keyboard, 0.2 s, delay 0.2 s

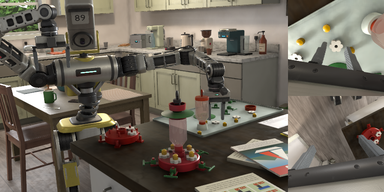R -371 181 1413, 0 100 0, 93 0 36, 110. L 294 453 1511, 0 100 0, -100 0 2, 46. Base. Camera 486, -1 22 98, 100 5 0

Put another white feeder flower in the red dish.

L> f4 w1
